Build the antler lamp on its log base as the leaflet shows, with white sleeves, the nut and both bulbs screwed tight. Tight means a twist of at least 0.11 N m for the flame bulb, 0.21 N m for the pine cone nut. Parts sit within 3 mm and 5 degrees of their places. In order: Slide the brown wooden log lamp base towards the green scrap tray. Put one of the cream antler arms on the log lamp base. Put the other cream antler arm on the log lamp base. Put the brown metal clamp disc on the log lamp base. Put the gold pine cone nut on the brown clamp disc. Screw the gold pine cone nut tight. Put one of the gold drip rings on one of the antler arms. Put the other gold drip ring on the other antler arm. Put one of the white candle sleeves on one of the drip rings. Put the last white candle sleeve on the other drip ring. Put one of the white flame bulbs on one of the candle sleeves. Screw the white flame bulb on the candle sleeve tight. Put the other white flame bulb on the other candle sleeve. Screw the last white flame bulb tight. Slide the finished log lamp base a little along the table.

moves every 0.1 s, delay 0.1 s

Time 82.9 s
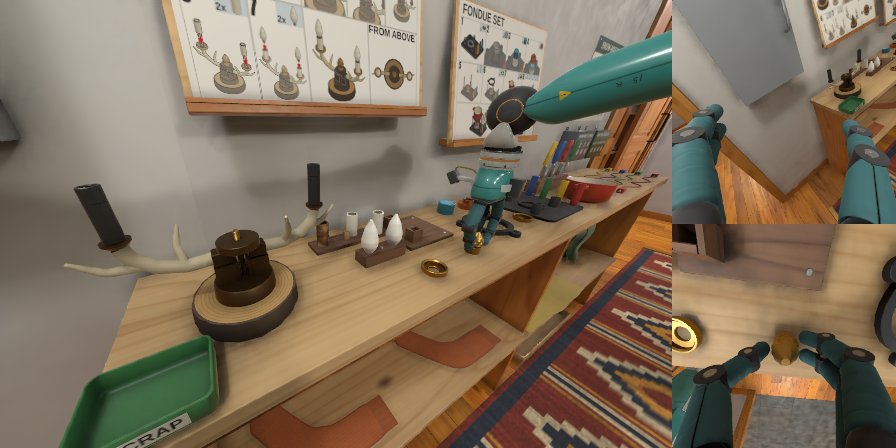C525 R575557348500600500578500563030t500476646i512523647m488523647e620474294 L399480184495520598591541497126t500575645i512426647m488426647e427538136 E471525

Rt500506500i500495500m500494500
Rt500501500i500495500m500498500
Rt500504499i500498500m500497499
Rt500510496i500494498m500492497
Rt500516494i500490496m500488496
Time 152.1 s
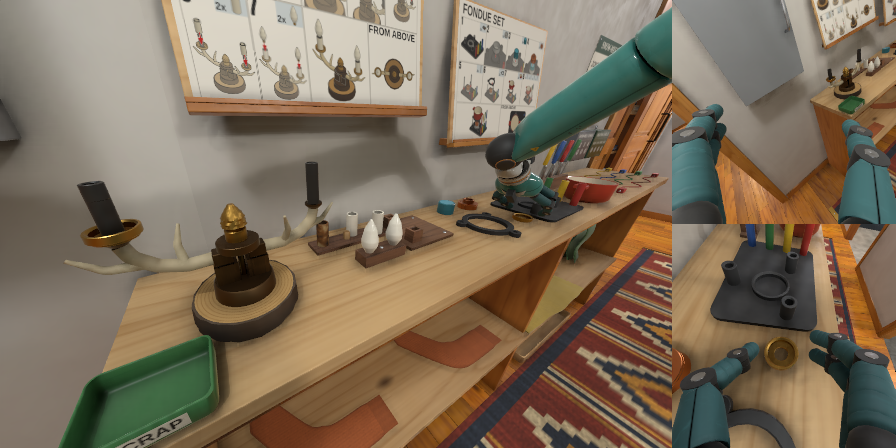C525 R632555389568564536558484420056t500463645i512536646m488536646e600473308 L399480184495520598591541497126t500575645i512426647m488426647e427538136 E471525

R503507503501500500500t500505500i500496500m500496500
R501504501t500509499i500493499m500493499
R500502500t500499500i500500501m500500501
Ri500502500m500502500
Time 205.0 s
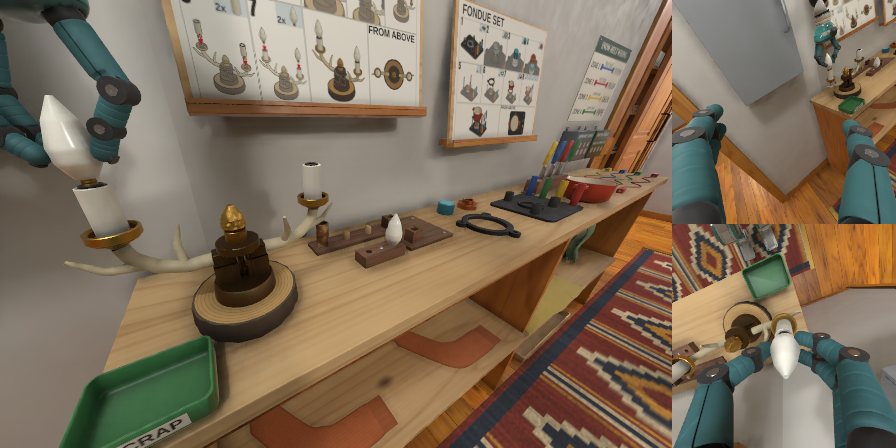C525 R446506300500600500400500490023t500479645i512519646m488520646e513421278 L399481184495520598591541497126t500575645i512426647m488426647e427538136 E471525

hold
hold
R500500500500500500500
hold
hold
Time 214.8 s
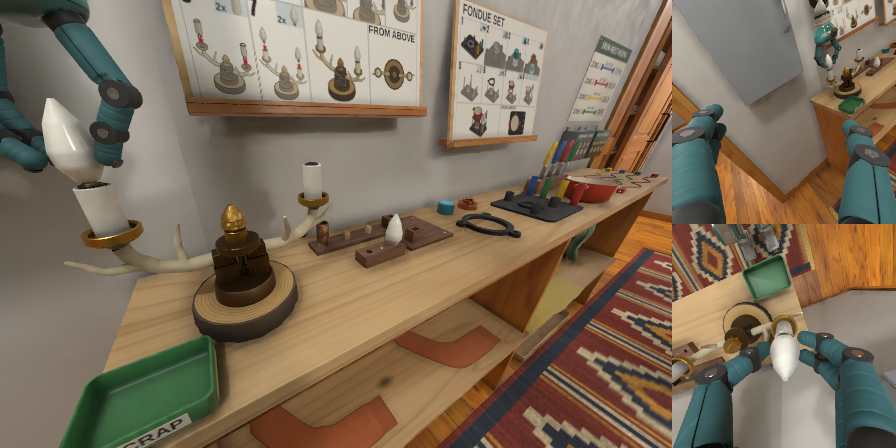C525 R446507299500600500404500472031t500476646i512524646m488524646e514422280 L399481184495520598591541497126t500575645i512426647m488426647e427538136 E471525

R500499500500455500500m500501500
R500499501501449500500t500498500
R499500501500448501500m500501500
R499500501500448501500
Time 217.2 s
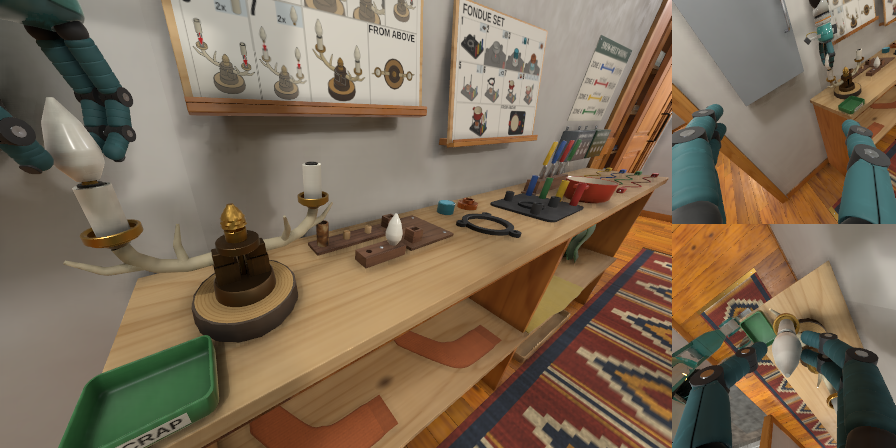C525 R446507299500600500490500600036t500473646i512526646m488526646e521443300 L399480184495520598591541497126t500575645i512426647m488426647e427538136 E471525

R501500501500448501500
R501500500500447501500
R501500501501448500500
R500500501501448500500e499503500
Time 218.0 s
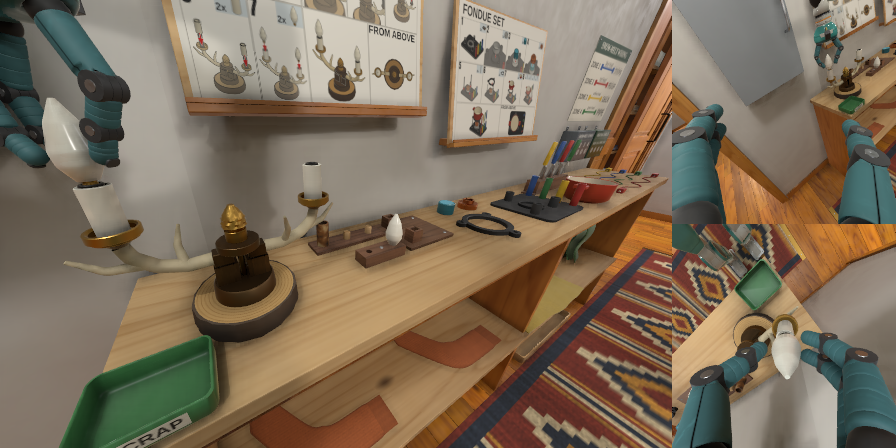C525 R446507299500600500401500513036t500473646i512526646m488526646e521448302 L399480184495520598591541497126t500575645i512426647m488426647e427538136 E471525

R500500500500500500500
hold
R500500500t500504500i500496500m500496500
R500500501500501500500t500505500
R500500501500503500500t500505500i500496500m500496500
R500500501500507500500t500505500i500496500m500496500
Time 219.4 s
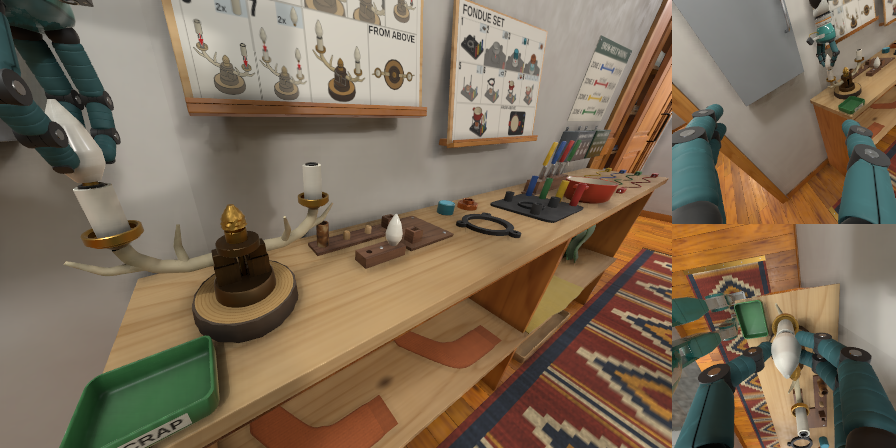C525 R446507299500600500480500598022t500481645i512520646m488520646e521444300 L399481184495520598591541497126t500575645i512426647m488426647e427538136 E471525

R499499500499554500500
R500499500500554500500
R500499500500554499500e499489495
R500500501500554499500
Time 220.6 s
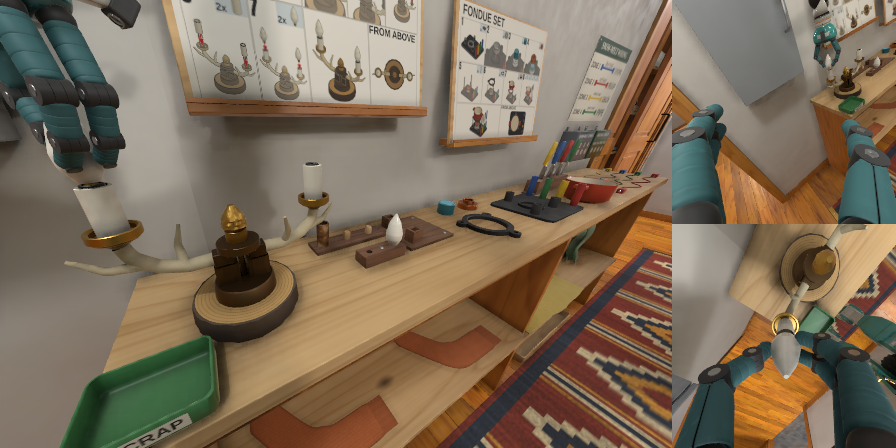C525 R446507300500600500586500449022t500480645i512520646m488519646e519434295 L399481184495520598591541497126t500575645i512426647m488426647e427538136 E471525

R501500499500554500500
R501500499500554500500e497488490
R501500499499554500500
R501500498499554499500
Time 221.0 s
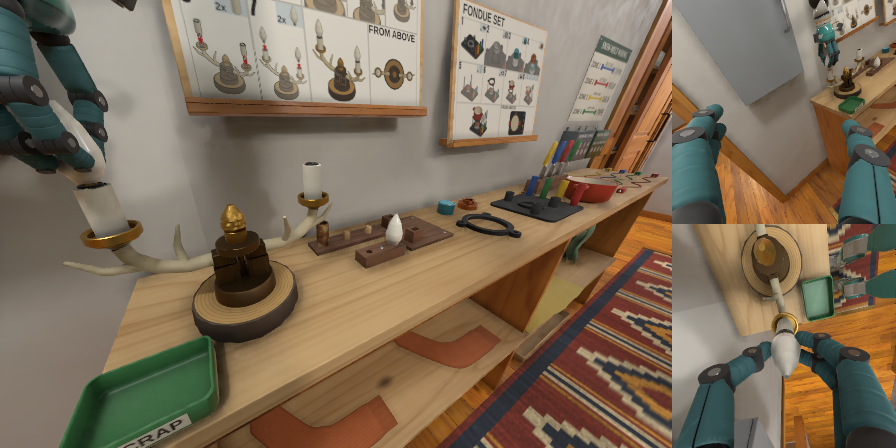C525 R446508300500600500511500401022t500480645i512520646m488519646e518429290 L399481184495520598591541497126t500575645i512426647m488426647e427538136 E471525

R501500498500553499500
R501500498500554499500
R500500498500554500500
R500500497500554500500
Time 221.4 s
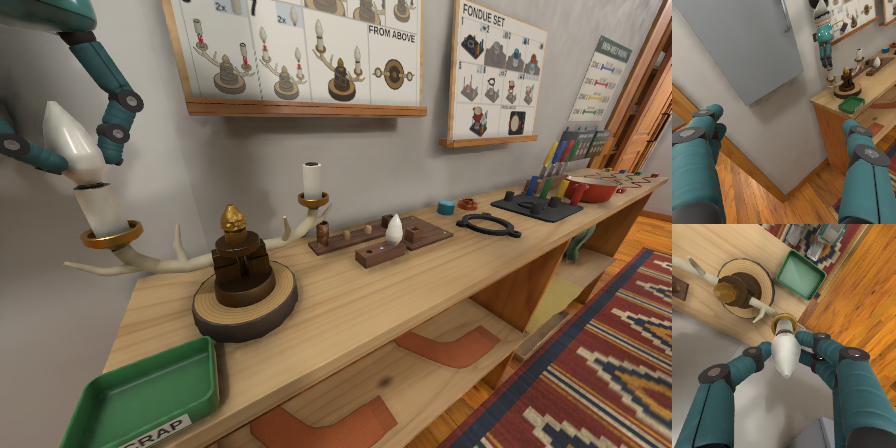C525 R446508300500600500444500417022t500480645i512520646m488519646e517426287 L399481184495520598591541497126t500575645i512426647m488426647e427538136 E471525

R500501497499553500500e493490485
R500501497499554500500
R499500497500550500500
R499500498500531500500
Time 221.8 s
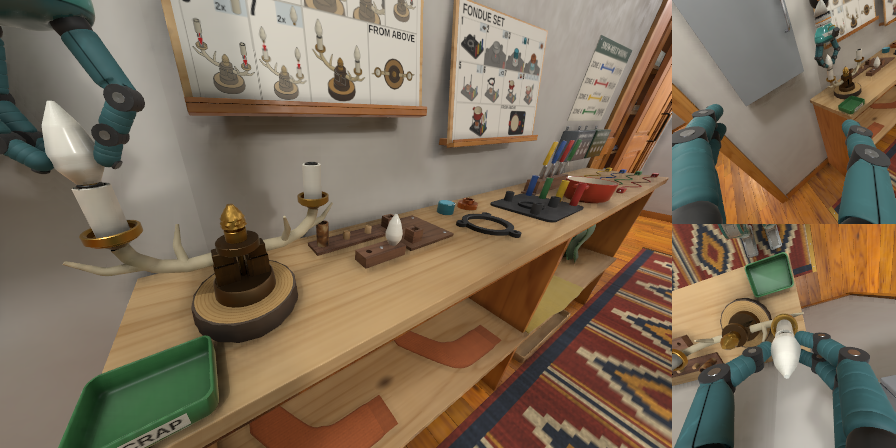C525 R447508300500600500402500482022t500480645i512520646m488520646e514422281 L399480184495520598591541497126t500575645i512426647m488426647e427538136 E471525

R499500498500511500500
hold
hold
Rt500510497i500493498m500494498
R499500498499498500500t500501500i500499500m500499500
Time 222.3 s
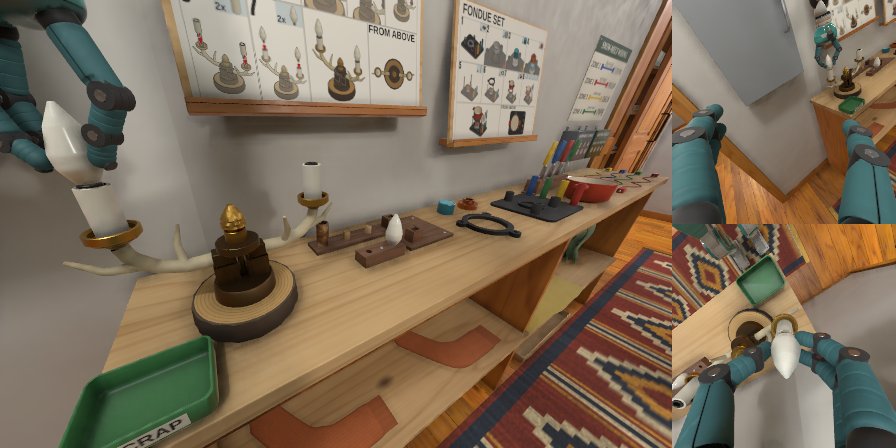C525 R447507300500600500400500501022t500480645i512520646m488520646e513421278 L399480184495520598591541497126t500575645i512426647m488426647e427538136 E471525

R499500498499494500500t500498500i500501500m500501500
R499501498500491500500t500497500i500503500m500503500
R499500498500486500500t500497500i500504500m500504500
R499500498500480500500t500495500i500505500m500505500
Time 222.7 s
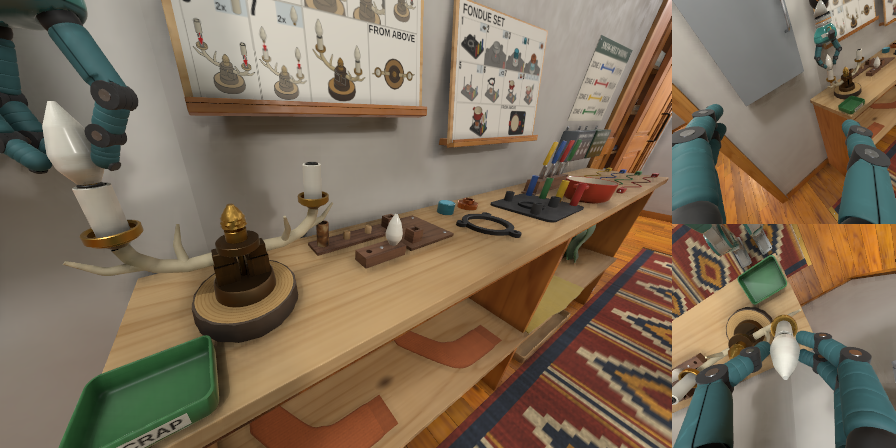C525 R446508299500600500400500492028t500477646i512522647m488522646e513421279 L399480184495520598591541497126t500575645i512426647m488426647e427538136 E471525

R499500500500468500500t500495499m500504500
R500500501500457500500t500497499m500502500
R500499501500452501500
R500500501500450501500
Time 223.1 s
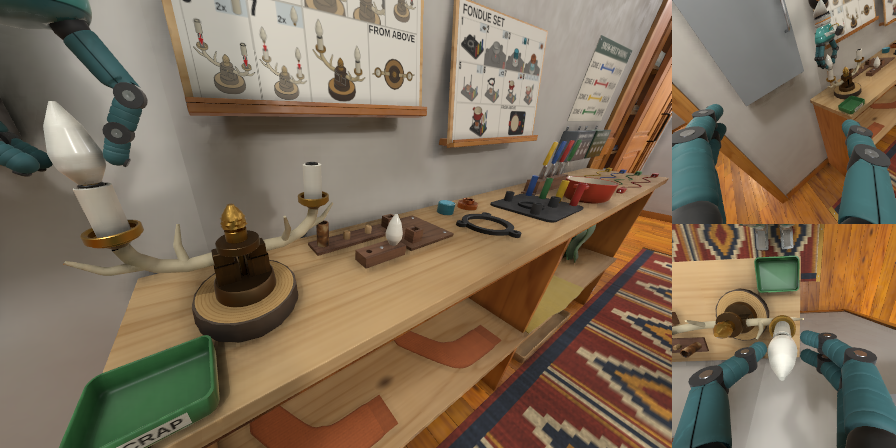C525 R446507299500600500418500443037t500472645i512526647m488526647e514423283 L399480184495520598591541497126t500575645i512426647m488426647e427538136 E471525

R500500500501450500500t500501500
R499500500501451500500
R500500500500451500500
R500500501500450501500
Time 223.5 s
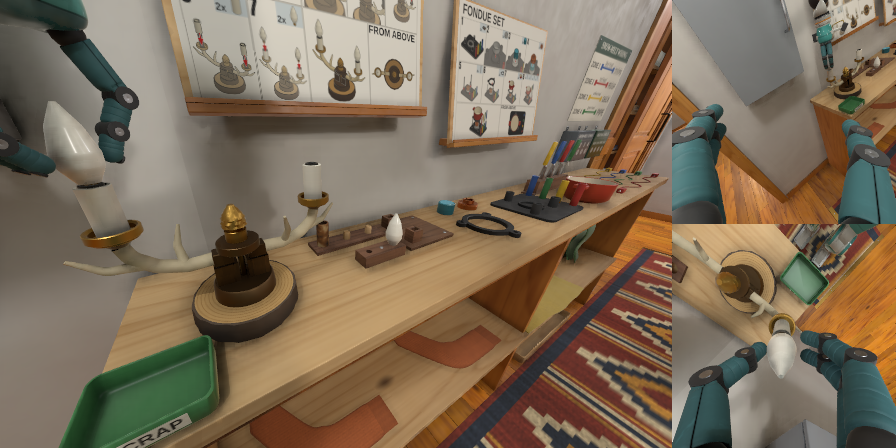C525 R446507299500600500487500401036t500473645i512526647m488526647e517428289 L399480184495520598591541497126t500575645i512426647m488426647e427538136 E471525

R500500501500450501500
R499500500500450500500
R499500500500451500500e501507505
R499500500500455500500
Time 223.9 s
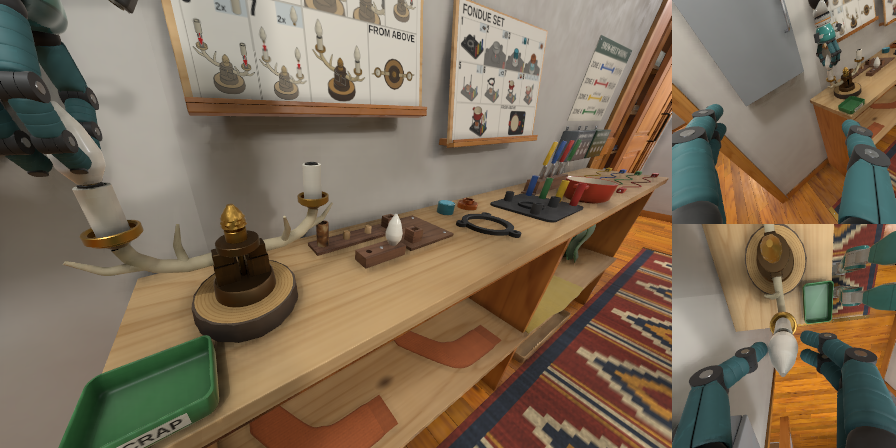C525 R446507299500600500550500413036t500473645i512526647m488526647e518431292 L399480184495520598591541497126t500575645i512426647m488426647e427538136 E471525

R500500499500471500500
R500500500500489500500
hold
hold
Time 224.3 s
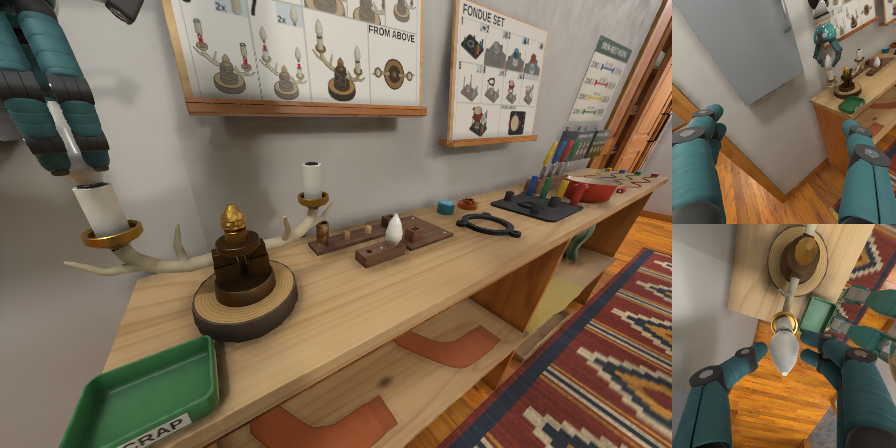C525 R446507299500600500577500436036t500473645i512526647m488526647e518433293 L399480184495520598591541497126t500575645i512426647m488426647e427538136 E471525

R501500500500502500500t500503500i500496500m500496500
R501500501500504500500t500504500i500495500m500495500
R501500502500507500500t500504500i500495500m500495500
R500500501500513500500t500504500i500495500m500495500
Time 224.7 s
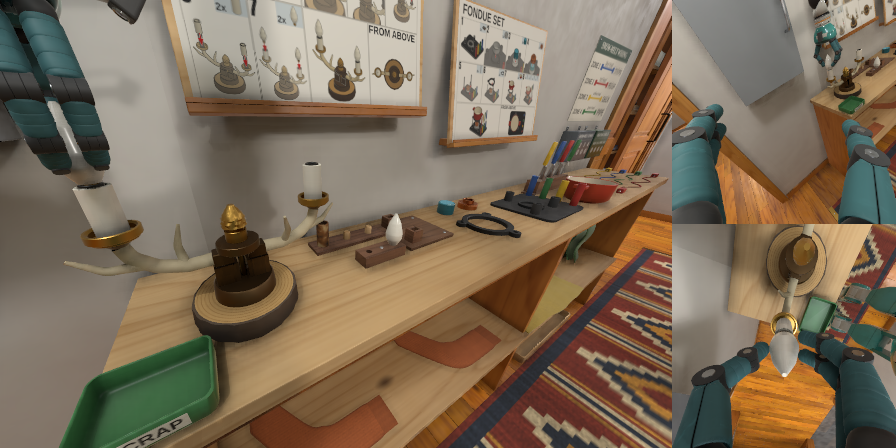C525 R446507299500600500574500433030t500476645i512523647m488523647e519433293 L399480184495520598591541497126t500575645i512426647m488426647e427538136 E471525

R500500500500528500500t500499500i500495500m500495500
R500500500500541500500t500501500i500499500m500499500
R500500500500537500500t500507498i500495498m500495498
R500500500500528500500t500514495i500491496m500490496
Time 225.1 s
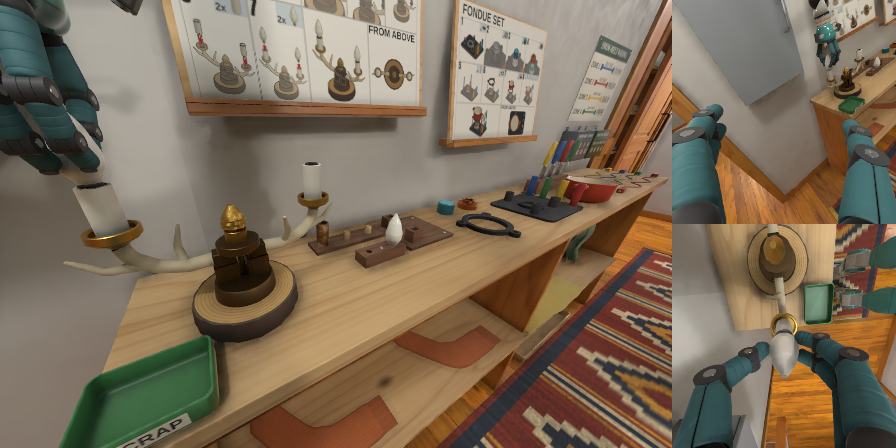C525 R446507300500600500538500407027t500476645i512520647m488520647e518431292 L399480184495520598591541497126t500575645i512426647m488426647e427538136 E471525

R500500500500522500500t500518493i500487495m500486495
R500500500500521500500
R500500500500521500500t500517494i500487496
R500500500500521500500m500486495
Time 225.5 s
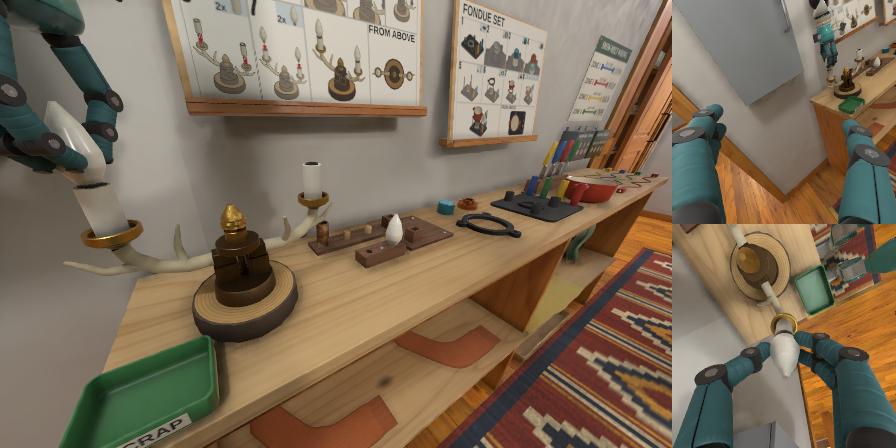C525 R446508300500600500504500400023t500479645i512519646m488519646e518429291 L399480184495520598591541497126t500575645i512426647m488426647e427538136 E471525

R500500500500521500500
R500500500500521499500
R500500500500522499500
R500500500500521500500
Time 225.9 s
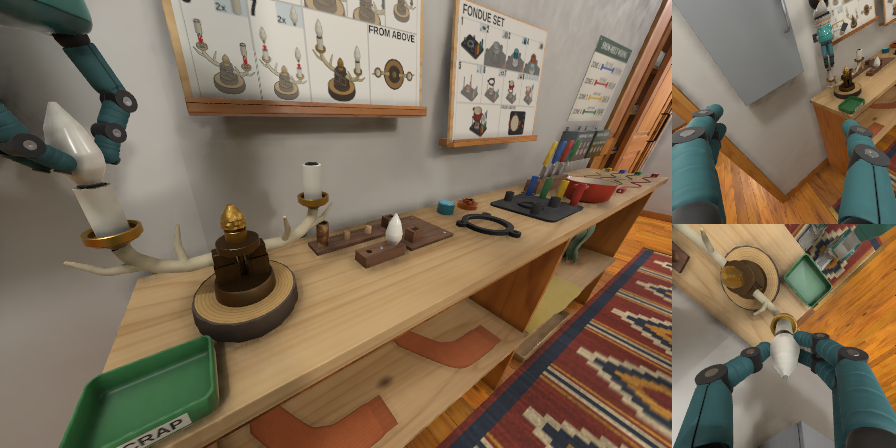C525 R446508300500600500473500404023t500479645i512518646m488519646e517428289 L399480184495520598591541497126t500575645i512426647m488426647e427538136 E471525

R500500500500516500500
R500500500500510500500
R500500500500495500500
hold
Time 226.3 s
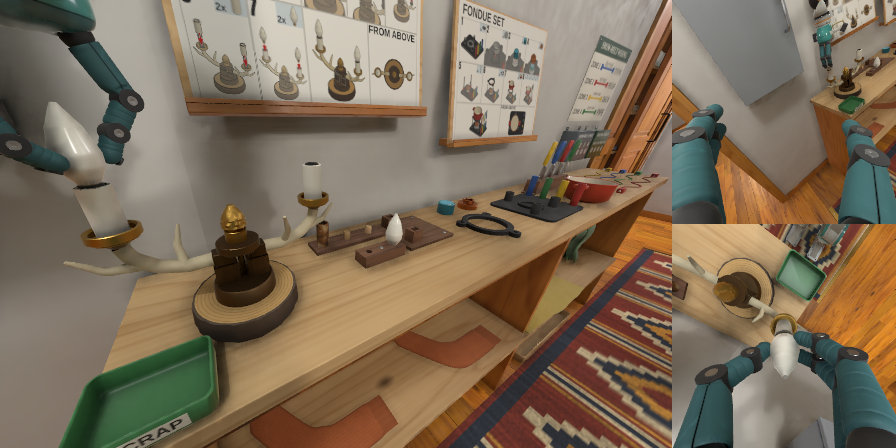C525 R446508300500600500458500409023t500479645i512518646m488519646e517427288 L399480184495520598591541497126t500575645i512426647m488426647e427538136 E471525

hold
hold
hold
R500500500500504500500
R500500500500508500500
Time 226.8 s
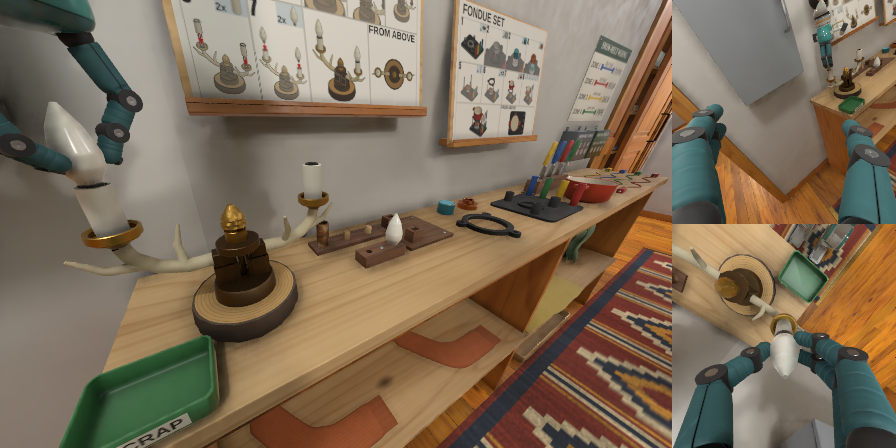C525 R446508300500600500460500408023t500479645i512518646m488519646e517427288 L399480184495520598591541497126t500575645i512426647m488426647e427538136 E471525

R500500500500510500500
R500500500500510500500
hold
R500500500500502500500
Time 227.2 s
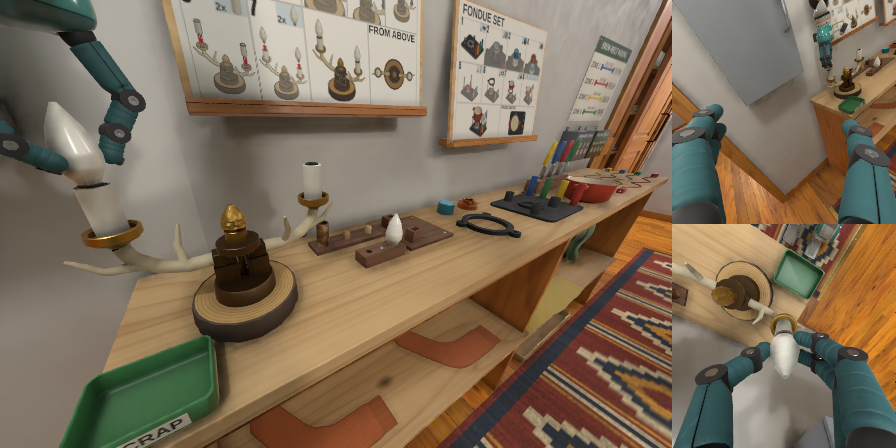C525 R446508300500600500448500414023t500479645i512518646m488519646e517427287 L399480184495520598591541497126t500575645i512426647m488426647e427538136 E471525

R500500500500501500500
hold
Rt500513496i500490497m500490497
Rt500504499i500497499m500496499
Rt500499500i500501500m500501500
Rt500498500i500502500m500502500
Rt500497500i500503500m500503500
Rt500496500i500504500m500504500
Rt500491500i500511500m500509500
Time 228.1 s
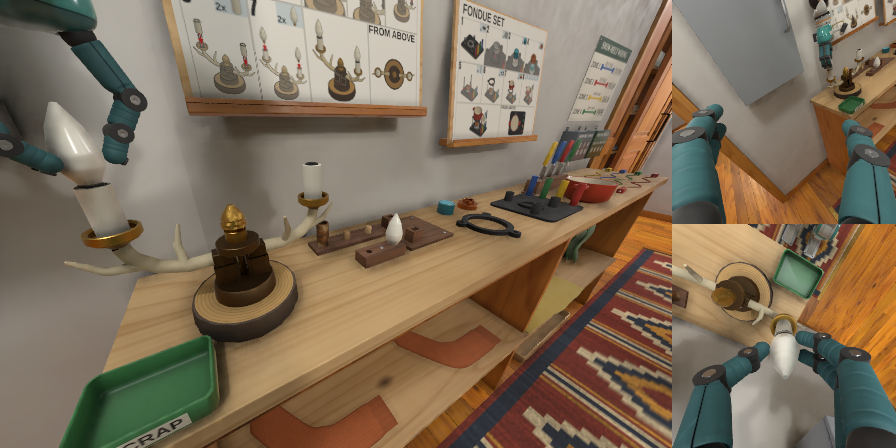C525 R446508300500600500448500415029t500475645i512521646m488522646e517426287 L399480184495520598591541497126t500575645i512426647m488426647e427538136 E471525

Rt500494500
Ri500507500
Rt500499500i500502500
hold
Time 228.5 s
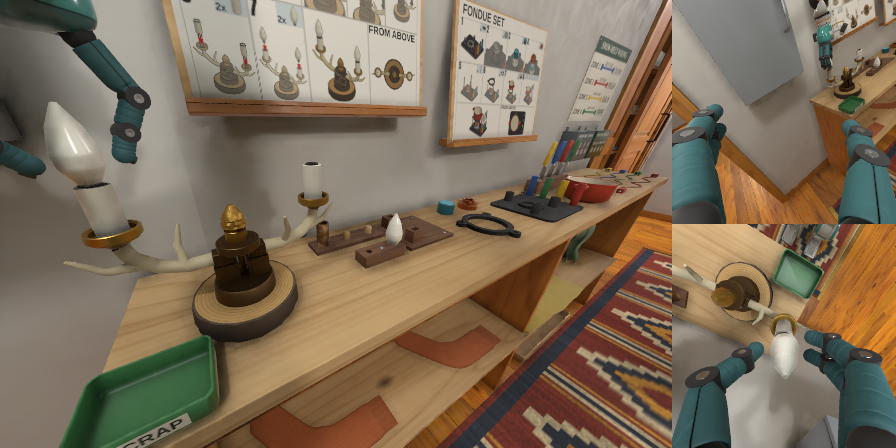C525 R446508300500600500447500415045t500468645i512531647m488530646e517426287 L399480184495520598591541497126t500575645i512426647m488426647e427538136 E471525

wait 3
R500497500t500497500i500503500m500503500
R500494500
R500490500500499500500m500503500
R503487499500496500500
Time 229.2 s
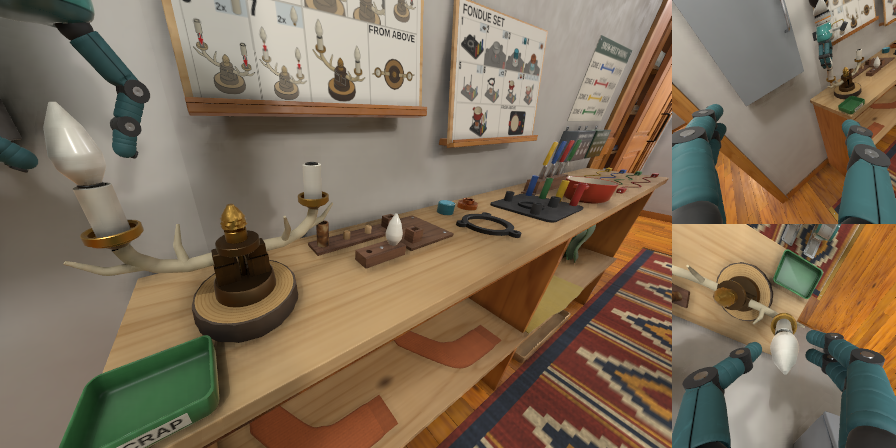C525 R446505300500600500448500415050t500466645i512533647m488533646e517426287 L399480184495520598591541497126t500575645i512426647m488426647e427538136 E471525

R512483499500486500500
R524481499500475501500
R533486503499472501500
R539493508499473500500
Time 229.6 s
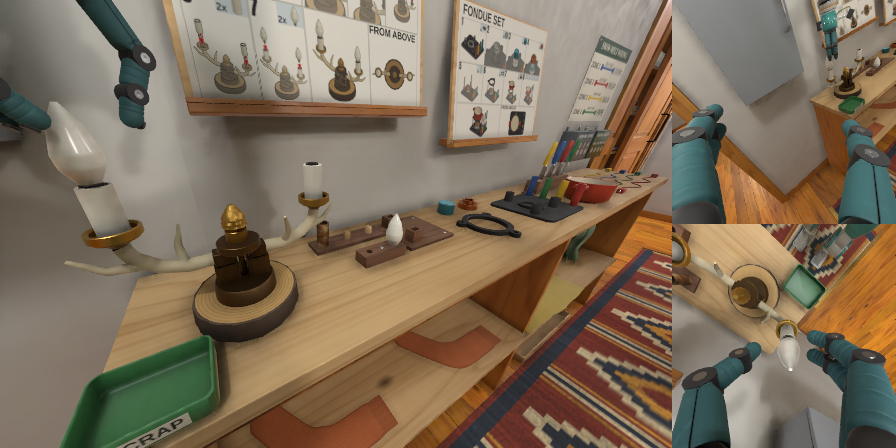C525 R453499299499600500471500404050t500466645i512533647m488533646e524421289 L399480184495520598591541497126t500575645i512426647m488426647e427538136 E471525

R542500516500474499500
R542502521500475499500
R541504526500476499500
R540506530501476499500e536505514
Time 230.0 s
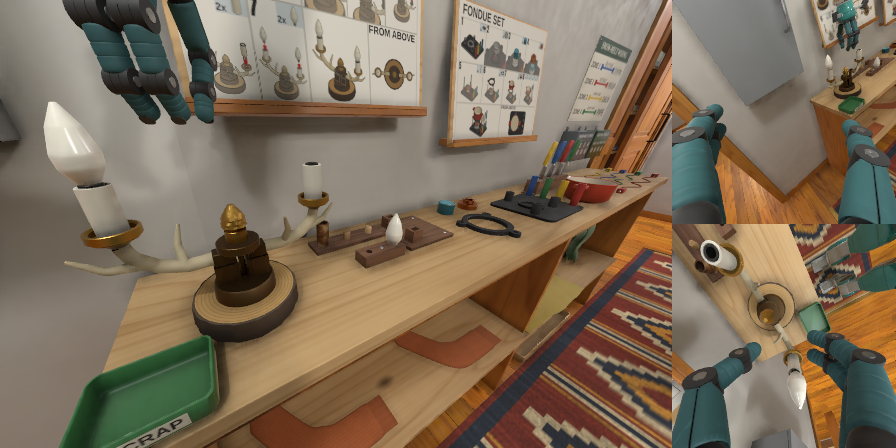C525 R471498306500600499509499400050t500466645i512533647m488533646e541419296 L399480184495520598591541496126t500575645i512426647m488426647e427538136 E471525

R540509533501476499500e535508513
R539511533501476500500e535511513
R539514531500476500500e535513512
R539516529500476500500
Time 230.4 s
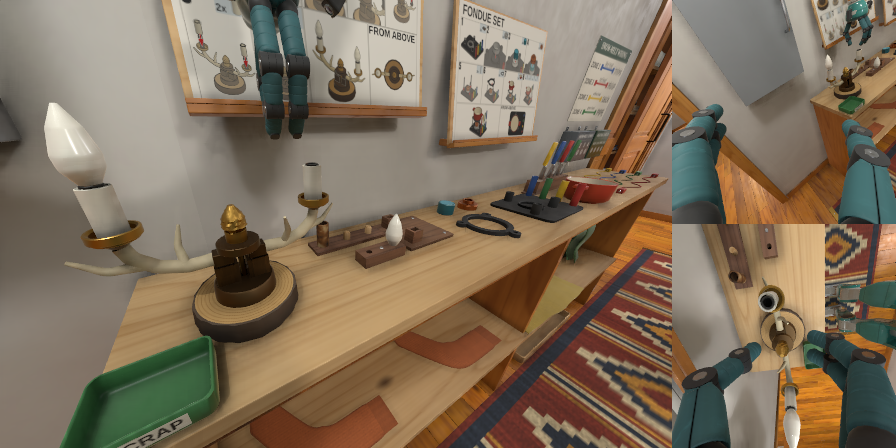C525 R491504322500600500548500412050t500466645i512533647m488533646e560425304 L399481184495520598591541496126t500575645i512426647m488426647e427538136 E471525

R538518526501476500500
R538521523501476500500
R538525521500476500500
R537527520500476500500
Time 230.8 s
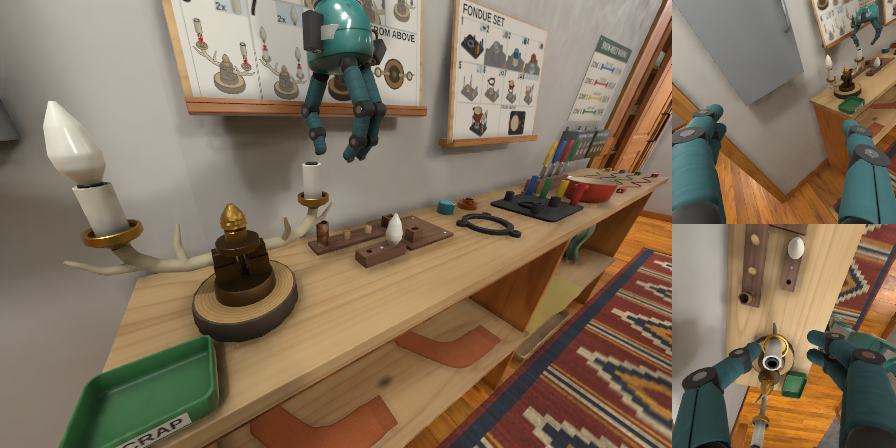C525 R508513332500600500576500435050t500466645i512533647m488533646e575432307 L399480184495520598591541497126t500575645i512426647m488426647e427538136 E471525

R535529518501476500500
R534531516501475500500e522515501
R532533517500475500500e519515501
R530532518500475500500
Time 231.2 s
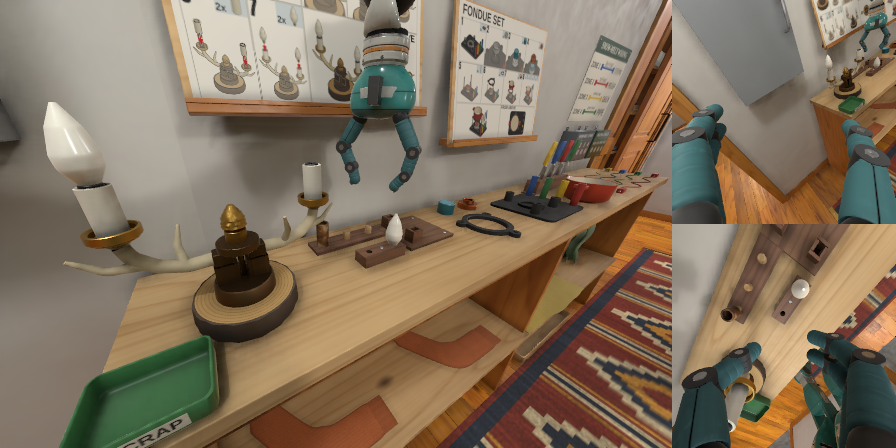C525 R521524338500600501593501463050t500466645i512533647m488533646e583438308 L399481184495520598591541497126t500575645i512426647m488426647e427538136 E471525

R526529518500478499500
R520521517500481500500
R512515512500486500500
R508509508500492500500
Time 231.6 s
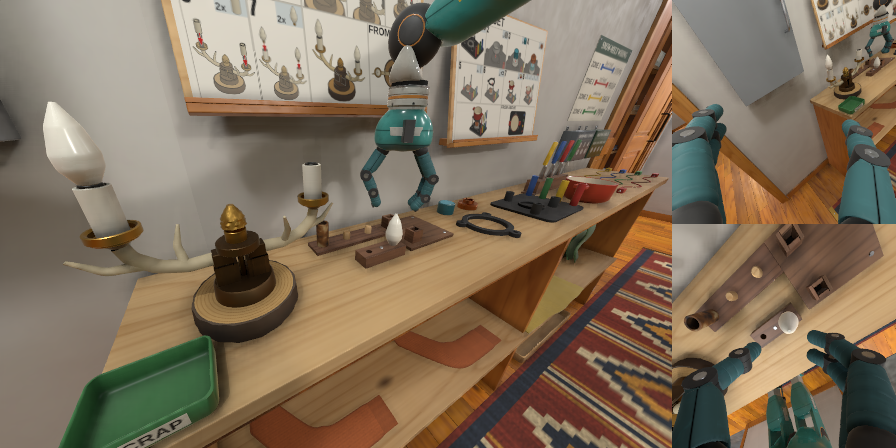C525 R531535345500600500600500493050t500466645i512533647m488533646e588445309 L399480184495520598591541497126t500575645i512426647m488426647e427538136 E471525

R503504504501496500500
R501501502
hold
hold
R500505500t500504500i500496500m500496500
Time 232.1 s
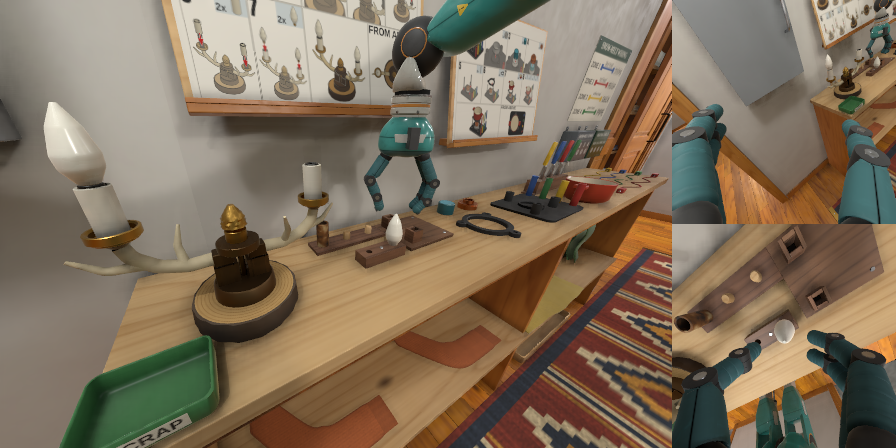C525 R533537347500600500600500499050t500466645i512533647m488533646e589446309 L399480184495520598591541497126t500575645i512426647m488426647e427538136 E471525

R500512500i500495500m500495500
R500520500t500504500
R499524501499500500500t500505499i500497499m500497499
R499524501t500501500i500499500m500499500
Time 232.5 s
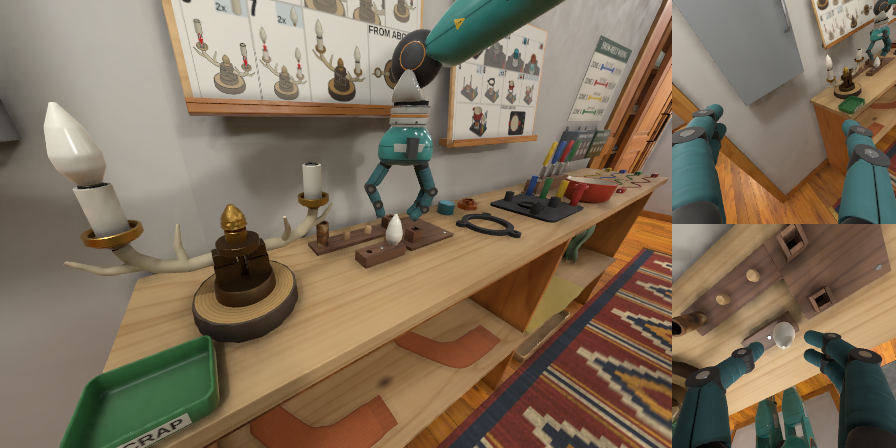C525 R533542347500600500600500498043t500469645i512529647m488530646e588449310 L399481184495520598591541497126t500575645i512426647m488426647e427538136 E471525

R499520501t500505499i500496499m500496499
R500514501t500499501i500500501m500500501
R500508500
R500504500
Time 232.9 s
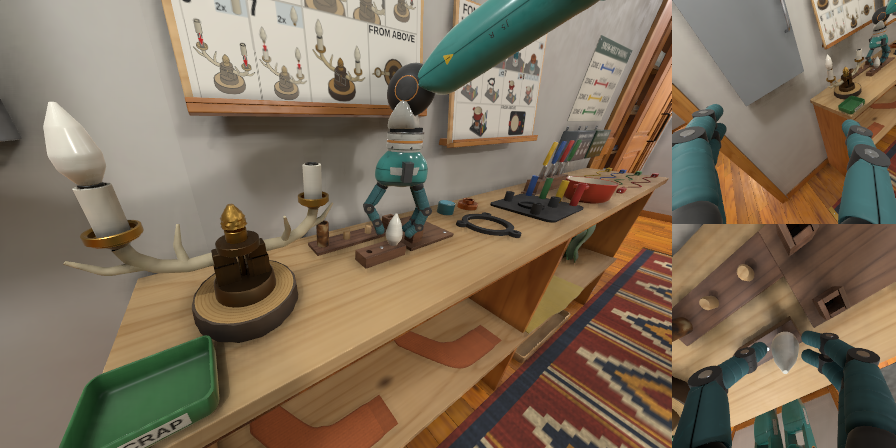C525 R532551348500600499600500498038t500472645i512527646m488527646e585453312 L399480184495520598591541497126t500575645i512426647m488426647e427538136 E471525

Rt500499500
hold
hold
Rt500505500i500494500m500494500
hold
